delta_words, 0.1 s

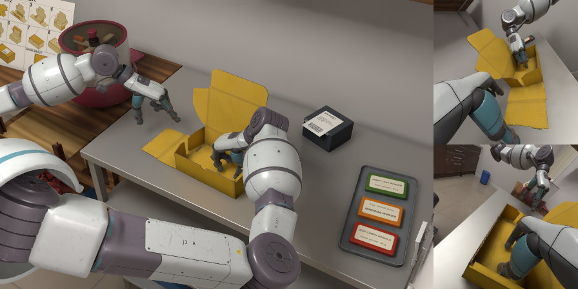R 17 1061 1077, 0 100 0, -81 -1 59, 24, tips 21 28 153, 22 90 155, 9 55 93. L -213 1005 1266, 13 99 -1, -99 13 9, 71, tips 22 3 154, 21 -123 155, 8 -54 93. Base. Camera 1085, -1 66 75, 100 2 0

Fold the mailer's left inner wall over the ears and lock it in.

R down 21 near 1 tipaway 1 tipleft 1 open 8t499494502i499503500m500500500 L right 3 down 11 away 3 cw 1 close 13t500489500i500509500m500500500 B500500500
